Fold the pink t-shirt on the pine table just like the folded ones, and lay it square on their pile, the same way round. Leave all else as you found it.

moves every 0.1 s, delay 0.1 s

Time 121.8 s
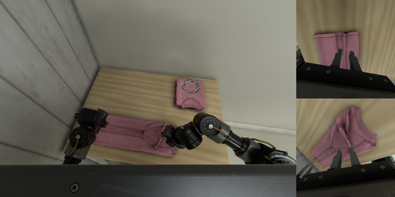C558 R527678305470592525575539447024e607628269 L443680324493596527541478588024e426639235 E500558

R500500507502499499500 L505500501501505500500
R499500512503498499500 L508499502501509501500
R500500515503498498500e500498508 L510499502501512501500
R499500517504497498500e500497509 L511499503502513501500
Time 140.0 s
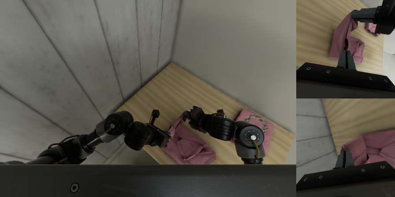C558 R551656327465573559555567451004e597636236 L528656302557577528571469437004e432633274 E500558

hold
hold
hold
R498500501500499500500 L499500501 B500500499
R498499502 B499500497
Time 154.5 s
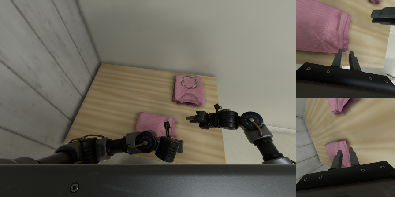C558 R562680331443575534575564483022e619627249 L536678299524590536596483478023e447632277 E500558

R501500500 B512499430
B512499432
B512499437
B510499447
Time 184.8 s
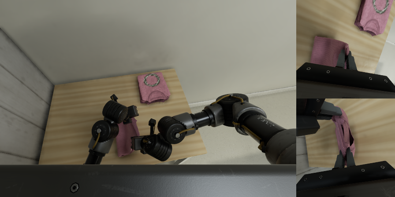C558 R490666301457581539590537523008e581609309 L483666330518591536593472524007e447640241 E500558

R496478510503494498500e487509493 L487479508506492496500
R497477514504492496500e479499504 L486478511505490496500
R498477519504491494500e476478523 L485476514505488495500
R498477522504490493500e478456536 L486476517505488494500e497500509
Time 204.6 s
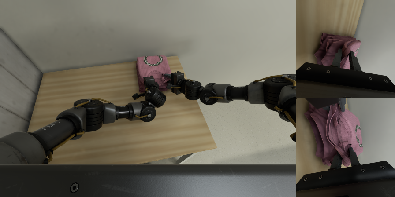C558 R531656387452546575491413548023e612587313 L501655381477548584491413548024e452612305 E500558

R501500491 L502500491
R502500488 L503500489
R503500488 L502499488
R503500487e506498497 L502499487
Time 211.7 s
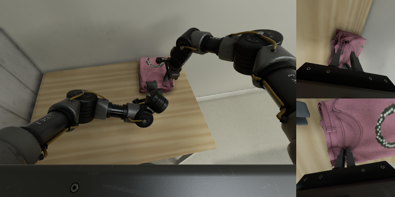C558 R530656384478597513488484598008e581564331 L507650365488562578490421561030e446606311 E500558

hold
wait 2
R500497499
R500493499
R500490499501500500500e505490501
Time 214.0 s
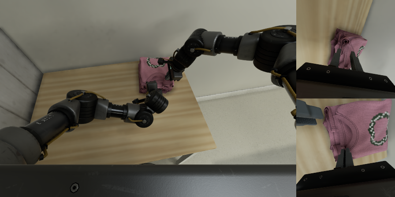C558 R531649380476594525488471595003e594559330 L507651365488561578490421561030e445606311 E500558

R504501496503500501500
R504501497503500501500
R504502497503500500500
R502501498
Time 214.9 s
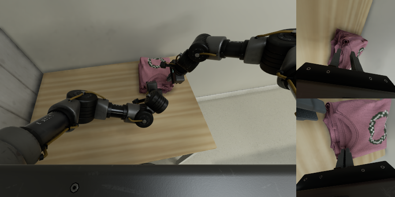C558 R533650378475592531488466593003e599561328 L507651365488562578490421561030e446606311 E500558

hold
Le495499502
hold
Le491498503
R500500500500500501500 L500499501498501500503
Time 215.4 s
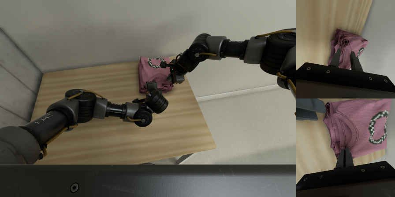C558 R533650378475592531488466593003e599561328 L506650365488561578490421561030e444606311 E500558

R500500500500499503500 L499496504495501499500
R500500500500498504500 L498495506491501498500
R500499499500498505500 L497494509489501498500
R500499499499498506500 L496495510488502497500
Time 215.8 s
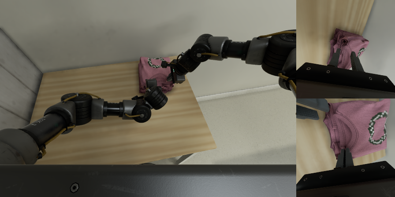C558 R533650378472591530488465593003e601561327 L506649366489567574490426566033e442609308 E500558

R500500500499498507500 L496496511487502497500
R500500500499497508500 L496497511487502497500
R500500500499497508500 L496498512487502497500
R501500500499498507500 L496499511486501496500
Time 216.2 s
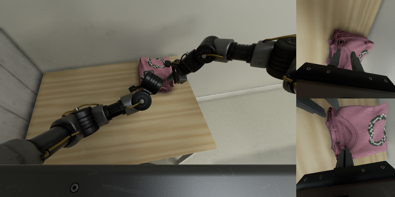C558 R533650378463588528488466593003e605563325 L505647371494580560489440579033e446618299 E500558

R500500500500498506500 L496501511486501496500
R500499500500498506500 L496502510486502496500
R500500500499498506500 L497504509487502496500
R500500500499498506500 L498504509488501497500
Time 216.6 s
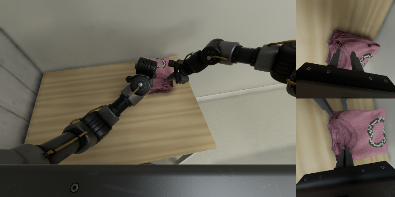C558 R533650378454585526488465593003e609565323 L503648375500591542488458590033e457620295 E500558

R500500500500498505500 L498505508490501497500
R500500500500498504500 L498506506492501497500
L499508503495500498500
L500509501
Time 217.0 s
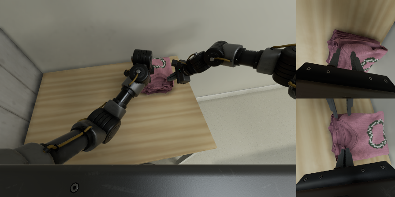C558 R533650378448582524488465593003e611567322 L502650378505596529488472595033e465616297 E500558

L500511500
L500511500
L500511500e497503497
L500510500
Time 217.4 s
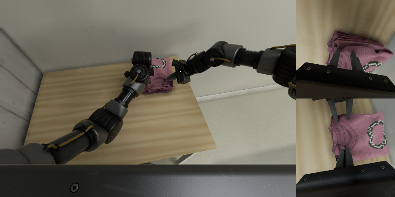C558 R533650378447581523488465593003e611567322 L502654379506596526488475596033e467616296 E500558

L499506500500500500497
L499502500500500500509
hold
hold
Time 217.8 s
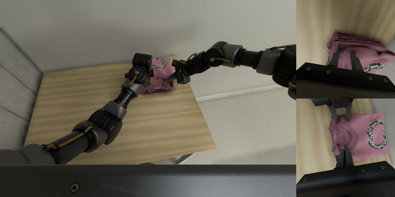C558 R533650378447581523488465593003e611568322 L502657379506596526488475596030e466616296 E500558

L500500500
hold
hold
L500501498500500500497
L501502496
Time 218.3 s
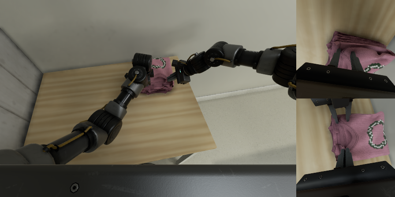C558 R533650378447581523488465593003e611568322 L502657379506596526488475596032e466616296 E500558

L501502494
L501501494500500500497
L501502494
L501502495500500500497
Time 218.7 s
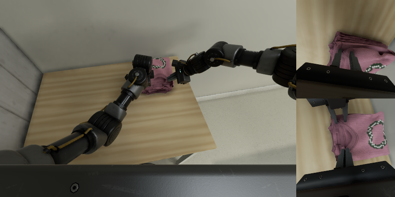C558 R533650378447581523488465593003e611568322 L502658377506596526488475596025e466618294 E500558

hold
L500501499500500500497
hold
L500501500500500500497
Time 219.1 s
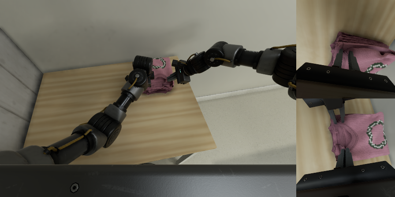C558 R533650378447581523488465593003e611568322 L503658376506596526488474596018e465618294 E500558

hold
L500501500500500500497
L499500500500500500492
L499500500500500500494
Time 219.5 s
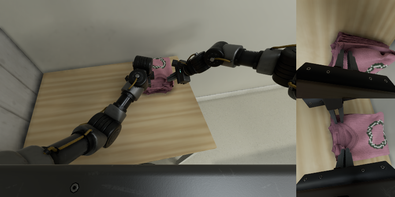C558 R533650378447581523488465593003e611568322 L503658376506596526488475596012e465618294 E500558

hold
L500500500500500500495
hold
hold
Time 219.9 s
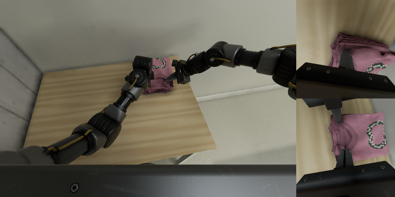C558 R533650378447581523488465593003e611568322 L502658376506596526488475596000e465619293 E500558

hold
R500498500 L501493499502500500536
R499496500501500500500 L501487498504500501500
R498494501502500500500 L501484497506500501500
R498493501503500500500 L501485496507500501500
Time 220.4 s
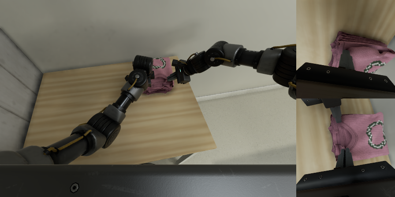C558 R533649378447581524488465593003e611567322 L503656375505596529488472595003e464619293 E500558

R498493501 L502488496509500501500
R498493501 L503491496511500502500
R498493501 L505493495514500502500
R498492501 L508493494515499502500
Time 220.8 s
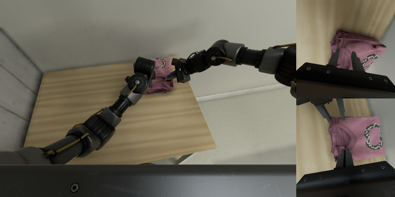C558 R532647379447580526488463592003e612566322 L504650374503591541489460591036e458621292 E500558

R498492501e499494502 L510494493516499503500
R498493501e499493502 L511495493516500503500
R498494501e499494502 L510497494515500503500
R498495501 L510498496515500502500
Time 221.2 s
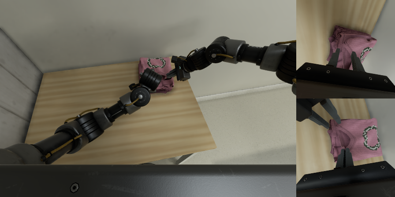C558 R532644379447581526488463592003e612564322 L508648371499580560490440579036e447620296 E500558

L509500499513500502500
R500499500 L507503501511500502500
R500499500 L505506505509500502500
L504509509508500501500
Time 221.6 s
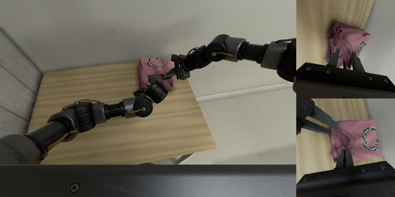C558 R531642380447581526488463592003e611563323 L511648370497568573492427568036e443613305 E500558

L504512511507500500500
L503513511506500500500e507500499
L502508507
hold
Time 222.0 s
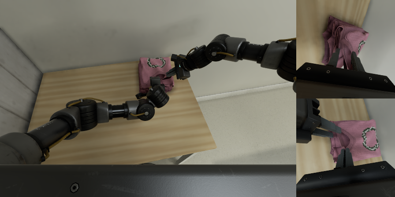C558 R531642380447581526488463592003e611563323 L513652375495558581492419558036e446612306 E500558

hold
hold
L501502501
L503503504
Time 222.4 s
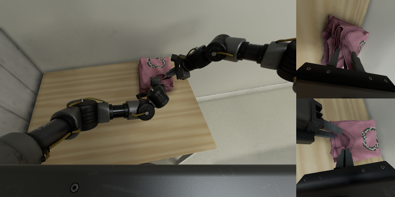C558 R531642380447581526488463592003e611563323 L513653375495558582493418557036e446612306 E500558

L502503506
L500501507
L498500508
L496500509
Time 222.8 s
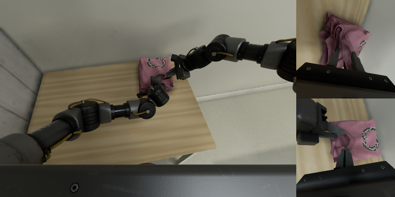C558 R531642380447580526488463592003e611563323 L513654378495558582493418557036e448613305 E500558

L495500508
L494500506
L492500504
L490500502
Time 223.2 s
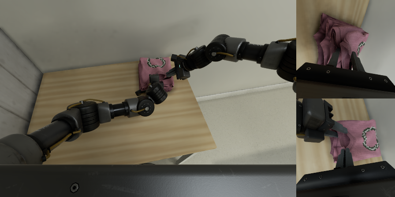C558 R531642380447581526488463592003e611563323 L511654381495558582493418557036e447613304 E500558

L489500501
L490500501
L491500500
L491500500
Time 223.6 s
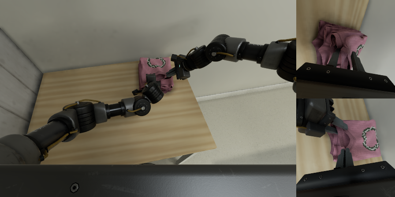C558 R531642380447581526488463592003e611563323 L507654381496558582493418557036e443614304 E500558

L492500499
L494500499
L496500499
hold
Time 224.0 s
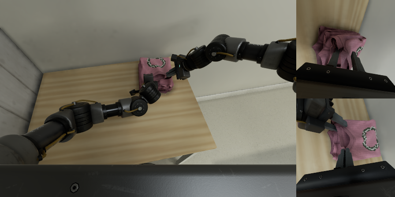C558 R531642380447581526488463592003e611563323 L505654381496558582493418557036e440614304 E500558

hold
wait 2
L500500500500500501464
hold
L500500500500500500500
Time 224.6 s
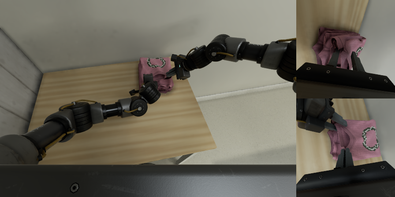C558 R531642380447581526488463592003e611563323 L504654381495558582493418557036e440614304 E500558

hold
hold
hold
hold
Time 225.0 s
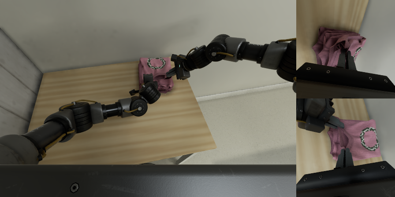C558 R531642380447581526488463592003e611563323 L504654381495558582493418557005e440614304 E500558

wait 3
R500502499 L500502499
R501504499 L500505499
R501505499 L501507498e500500500
R501505500 L501506498
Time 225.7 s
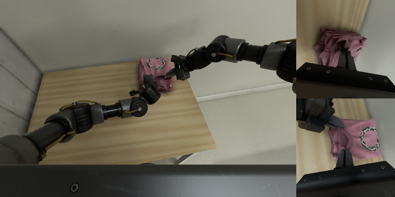C558 R531643379447581526488463592003e611563323 L504655381495558582493418557005e440614303 E500558

R501505499 L501505498
R501504499 L502504497
R501504499502501500500 L504502498
R502504500502501499500 L506501498
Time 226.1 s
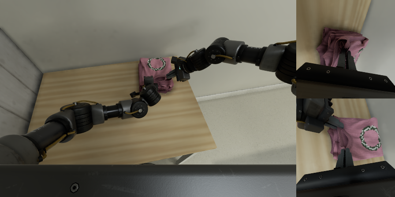C558 R532645379447580526488463592003e611564322 L505657380495557582493418557005e441614303 E500558

R502504499502501498500 L509501498
R501504499502501498500 L510501498
R501504499503501498500 L507500498
R502504499503501498500 L504498497
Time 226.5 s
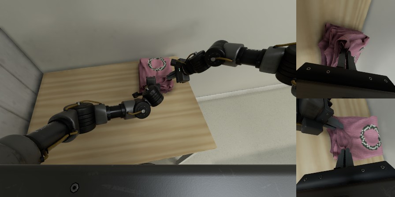C558 R532647379449581529489460591003e612565322 L508657380495557582493418557005e443614304 E500558

R501504499502501498500 L502495496
R501504499502501498500 L500493496
R501503499503501497500 L499493496
R501503499503501497500 L498495496
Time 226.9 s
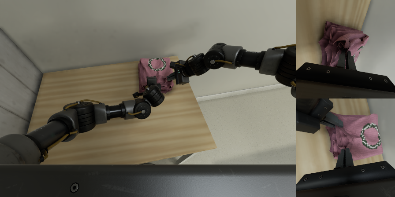C558 R533648378451581532489458590003e612566321 L508655378495558582493418557005e443614304 E500558

R500502500502501498500 L498496495
R500502499502501498500 L498497495
R500502499502501498500 L498498494
R500502499502501498500 L498499494
